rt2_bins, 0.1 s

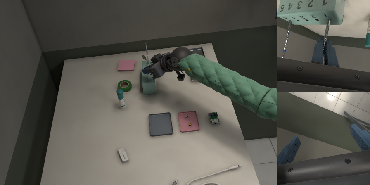R 689 128 193, 0 0 -100, 0 100 0, 110. L 883 767 121, 78 26 -57, -31 95 0, 5. Camera -1 1348 1007, 62 -37 -69, -60 -79 -11

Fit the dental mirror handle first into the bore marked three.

0 128 128 128 128 128 128 0 128 128 128 128 128 128 255
